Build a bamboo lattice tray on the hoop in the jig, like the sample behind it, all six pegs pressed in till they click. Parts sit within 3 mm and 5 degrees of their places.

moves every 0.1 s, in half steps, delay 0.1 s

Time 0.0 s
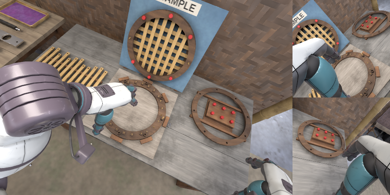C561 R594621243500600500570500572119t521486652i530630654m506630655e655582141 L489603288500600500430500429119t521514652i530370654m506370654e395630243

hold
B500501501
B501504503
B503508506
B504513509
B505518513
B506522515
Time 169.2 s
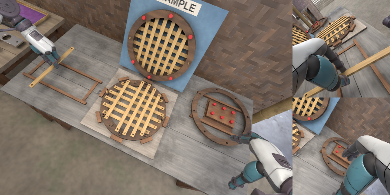C561 R583610257500600500538500593119t521486652i530630654m506630655e622600138 L404652373507600497409508541000t529454654i531422657m507450581e325599293

L604500458e515492513
L604502458e515496513
L605500460e520494517
L604502458e523492520
L603500460499498497500
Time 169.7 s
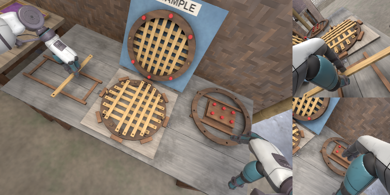C561 R583610257500600500538500593119t521486652i530630654m506630655e622599137 L431652362507600496409508540000t529454654i531422657m507450581e329597297

L603500460
L603502460e537494529
L604502458e541488530
L604500458e545486531
L604502458e550492533
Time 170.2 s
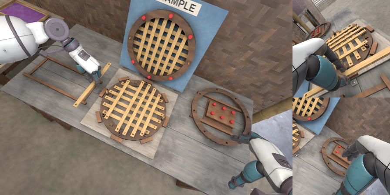C561 R583610257500600500538500593119t521486652i530630654m506630655e622599137 L457652351507600496409508540000t529454654i531422657m507450581e339595304

L604500458e554488534
L604500458e559486533
L603502460e561488532
L596514462e563492533
L584528466
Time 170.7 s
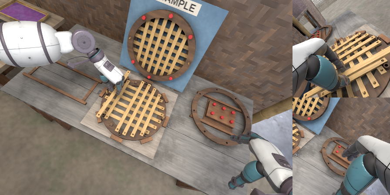C561 R583610257500600500538500593119t521486652i530630654m506630655e622599138 L483653340507600496409508540000t529454654i531422657m507450581e353591312

L555540478
L528542490
L507530498
hold
hold
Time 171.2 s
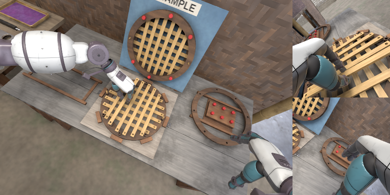C561 R582610257500600500538500593119t521486652i530630654m506630655e622600138 L493661336508600496409509540000t529454654i531422657m507450581e362593317

hold
L498504499500496500500
L497508501503494499500
L497512501
L497514501e500502500
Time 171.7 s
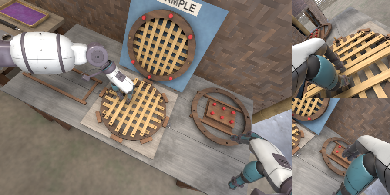C561 R583610257500600500538500593119t521486652i530630654m506630655e622600138 L493662336508600497408509537000t529454654i531422657m507450581e361594316

L498516499e502500501
L500516500
L500514500
L500510500
L500504500
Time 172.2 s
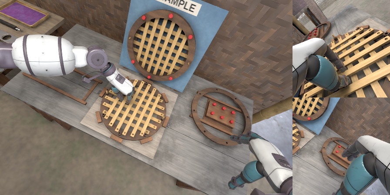C561 R583610257500600500538500593119t521486652i530630654m506630655e622599137 L493666336509600497408509537000t529454654i531422657m507450581e361595316

hold
L500500500
hold
Lt502510501i498494500
Lt505509500i497494500
Lt507509500i497494500
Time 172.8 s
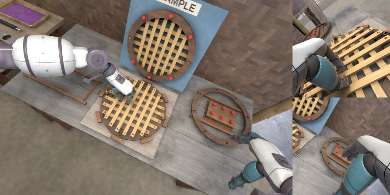C561 R583610257500600500538500593119t521486652i530630654m506630655e622599137 L493666336509600497408509537001t530456654i530420657m507450581e361595316

Lt506511500i498494500
Lt503515501i500494500
Lt499518502i502494500
Lt495517503i504494500
Lt491513503i504495500
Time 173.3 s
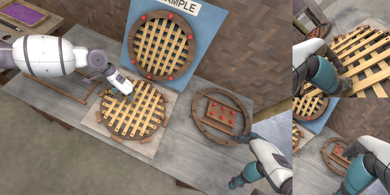C561 R583610257500600500538500593119t521486652i530630654m506630655e622599137 L493666336509600497408509537006t535461653i529420656m507450581e361595316

Lt487510503i503495500
Lt485507502i502494499
Lt487508502i499494500
Lt493509502i497495500
Lt500511502i497496502
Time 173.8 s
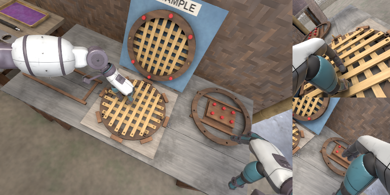C561 R583610256500600500538500593119t521486652i530630654m506630655e622599137 L493665335508600497408509537007t524461655i531419654m507450581e361595316

L498502506t506513501i496499501
L498486506t510512500i497502501
L499464504t511510499i499502501
L497440501t511511499i502502501e496470494
L496426499t506503499i503500500e497466497
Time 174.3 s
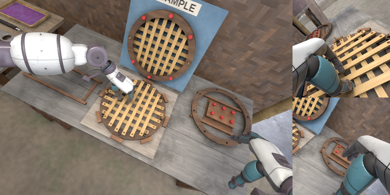C561 R583610257500600500538500593119t521486652i530630654m506630655e622599137 L493661336509600497408509537014t535470655i527420655m507450581e361594316

L500434500t496493499e501472496
Re501506503 L502454501t491489499i501499499e501480498
L502476501t492490500
Lt496494500
Lt498497500
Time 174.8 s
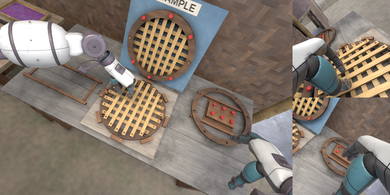C561 R583610257500600500538500593119t521486652i530630654m506630655e622600138 L493648336509600497408509537007t530462654i530420654m507450581e360587315

hold
L500500500
hold
Ri502500500m501500500
Ri503500500m502500500
Ri503500500m503500500
hold
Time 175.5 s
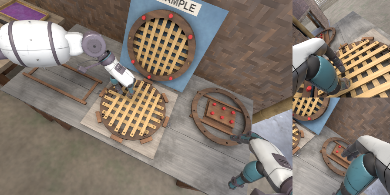C561 R583610257500600500538500593119t521486652i532629654m507630655e622600138 L493648336509600497408509537005t529460654i530419654m507450581e360587315

hold
hold
hold
R517508512500508500500t500501500i500496501m500498500 L517500499t492505499m500505517
R536518526500516500500t500505501i500492501m500495500 L539500498499498502500t492508499i500497500m499486560
R557530544500526500500t500508501i500490501m500492500 L564502495499494502500t494511499i500493500m499460570e555486520
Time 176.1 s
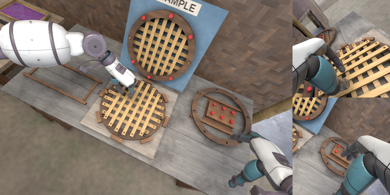C561 R584611258500600500541500591119t521487652i533627654m509629654e622600138 L495648335509600497408509537005t525462653i530419654m507454592e361587315

R571536554500532500500t500510501i500490500m500490500 L582504495499492502500t498511500i500491500m498454549e565480521
R580540559501536498500t500510501i500490500m500489500 L590502493500492500500i500493500m499477513e577482523
R582540560501536496500t500510500i501490500m500489500 L595502493502494501500m500490503e583486522
R582540560501538496500t500511500i501490500m500489500e509506549 L597500493502494501500e584484519
R582540560501538496500t500511500i500490500m500489500e508508555 L597500493502492501500e586482515
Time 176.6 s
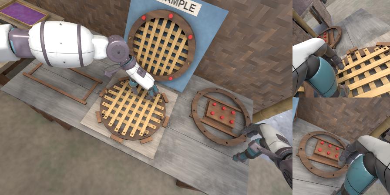C561 R604620272500600499565501576088t522503654i534609655m509613654e624600147 L516649334507600497406507532043t521474653i530410654m506412653e379584321

R584544560501538496500t500510500i500489500m500489500e506512559 L597504493500492500500e589484512
R585538563503538497500t500510500i500489500m500489500e504506560 L599498494502492501500
R583540562503538497500t500509500i500489500m500489500e502504566 L597502491502492501500
R582540560501538496500t500510500i500495500m500494500 L597500491502492501500
R582540560502538494500t500508500i500497500m500495500 L595502493502492501500
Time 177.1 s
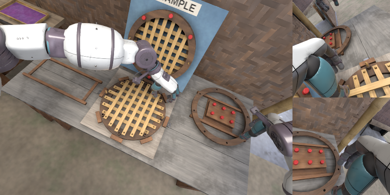C561 R625630288500600500587500549055t522518653i534592655m509595655e625602162 L541649332505600497403506525045t521475653i530409654m506409655e403579323

R581542562501538496500t500503500m500496500 L595504493503492499500e590492495
R583542562501538496500t500503500 L597502493503492499500e593494492
R583538562501538496500t500503499i500497499 L597500493502492501500e592496488
R583540562502538494500t500501500i500499500 L597502493502492501500e593498484
R581540562502538494500 L595502493502492501500e593496479
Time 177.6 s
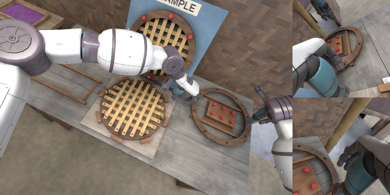C561 R646641303501600499598499518044t522526653i534590654m509591654e624604182 L566650330504600498402504519045t521475653i530409654m506409655e427578321

R578536559502536494500t500499500i500501500 L590500493e587500478
R571532552501532496500 L580500494503494499500e578504479
R556526541501526496500 L562502497501494498500e559502481
R541518530501518496500 L543500497e542502486
R520508515501510496500 L521500498503498499500e521500492
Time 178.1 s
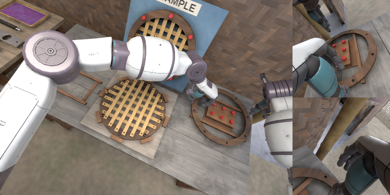C561 R664650316502600499599498490045t522525653i534590654m509591654e619606204 L586650328503600498401503514045t521475653i530409654m506409655e448579316

Le507500498
R500498500
L500496500
R500502500
hold
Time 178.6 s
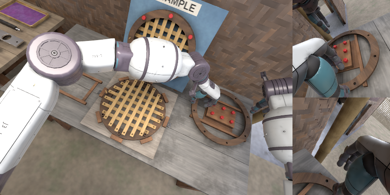C561 R666650318503600499599497487045t522525653i534590654m509591654e618606208 L588650328504600499401504513045t521475653i530409654m506409655e451579315

hold
R502502501
hold
hold
hold
R502520501 L502520501
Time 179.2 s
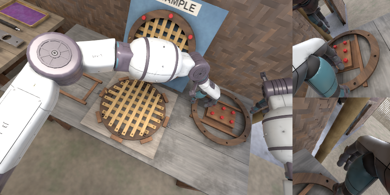C561 R666651318503600499599497487045t522525653i534590654m509591654e618607208 L588650328504600499401504513045t521475653i530409654m506409655e451579315

R504542501e500510500 L506542500
R504566501 L509564499
R505574504 L509570499
R502568501 L505566497e514532502
R501550503 L503550499500500500500
